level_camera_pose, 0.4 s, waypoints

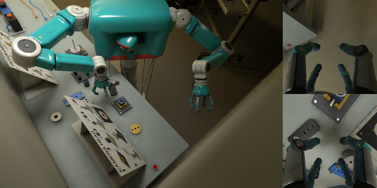R -155 835 570, 0 100 -1, -87 -1 -50, 59, tips 0 -36 123, 36 0 123, 0 36 123, -37 0 123. L 374 758 438, 15 76 -63, 64 41 65, 60, tips 0 37 123, 37 0 123, 0 -37 123, -37 0 123. Base. Camera 920, 7 83 56, 100 -8 0
R461709392500600499413499450059t500500500i500500500m500500500r500500500 L594689359515576437564541565060t500500500i500500500m500500500r500500500 B500500500

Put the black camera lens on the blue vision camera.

L593689359515576437564541565060 B510507380
